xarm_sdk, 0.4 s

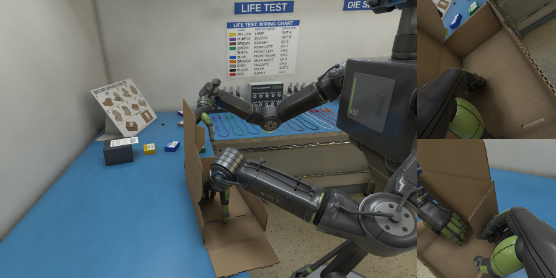R 567 -122 1049, -31 64 -71, 90 43 0, 30, tips 15 24 125, 21 67 125, 4 70 125, -12 70 122, -27 72 109. L 548 78 916, 3 -2 -100, -28 96 -2, 96, tips 15 8 122, 21 -106 124, 4 -106 126, -13 -106 122, -28 -104 102. Base. Camera 589 655 1365, -4 -93 -38, -100 6 -4
right.set_servo_cartesian([567.1, -121.8, 1048.7, -179.7, -45.1, 115.4])
right.set_gripper_position(263)
right.move_thumb(14.7, 23.7, 124.8)
right.move_index(21.4, 67.1, 124.8)
right.move_middle(4.1, 69.7, 125.3)
right.move_ring(-12.4, 70.2, 121.8)
right.move_little(-27.2, 72.4, 109.3)
left.set_servo_cartesian([547.5, 78.2, 915.6, -178.6, 1.1, -163.4])
left.set_gripper_position(850)
left.move_thumb(15.4, 8.1, 122.3)
left.move_index(21.1, -105.8, 124.2)
left.move_middle(3.8, -106.3, 125.6)
left.move_ring(-12.9, -106.3, 121.8)
left.move_little(-28.3, -104.2, 101.8)
base.move(0.0, 0.0, 0.0)

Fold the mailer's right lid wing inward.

right.set_servo_cartesian([574.8, -169.0, 1054.5, -179.7, -45.2, 115.4])
right.set_gripper_position(264)
right.move_thumb(14.8, 23.8, 124.8)
right.move_index(21.5, 68.2, 125.8)
right.move_middle(4.1, 70.3, 125.3)
right.move_little(-27.2, 72.2, 109.3)
left.set_servo_cartesian([544.3, 81.5, 902.6, -181.3, 0.2, -163.6])
left.set_gripper_position(844)
left.move_thumb(15.4, 8.4, 122.3)
left.move_index(21.1, -106.2, 123.7)
left.move_middle(4.7, -98.4, 128.1)
left.move_ring(-12.9, -106.4, 121.8)
